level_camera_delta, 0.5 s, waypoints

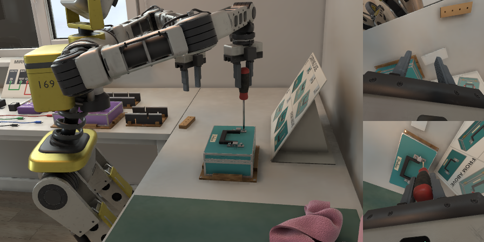R 172 308 1150, 0 100 0, 90 0 44, 29. L 15 351 1316, 0 100 0, 68 0 73, 52. Base. Camera 552, -2 34 94, 100 6 0

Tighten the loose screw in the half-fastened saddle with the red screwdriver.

R500502500500635500471 L500500500 B500500500
